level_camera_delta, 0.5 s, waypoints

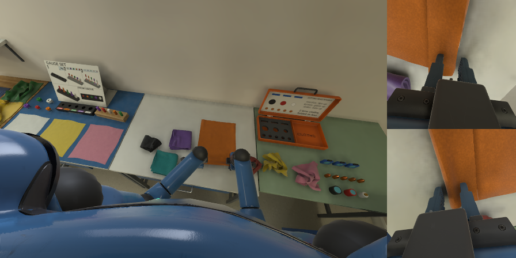R 230 870 286, 2 99 15, 9 -15 98, 31. L 35 871 298, 2 99 14, -8 14 -99, 29. Base. Head 10 58. Camera 1688, 0 85 53, 100 0 0

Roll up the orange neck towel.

R501500506496500500480 L501501506496500500485 B500500500 E501500
